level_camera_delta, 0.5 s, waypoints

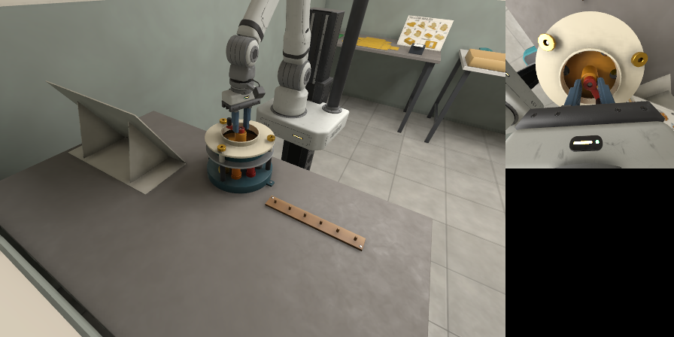R -20 393 691, 0 100 0, -78 0 -62, 30. Base. Camera 578, 3 63 77, 100 -5 0

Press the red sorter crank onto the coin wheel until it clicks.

R509416515500500500553
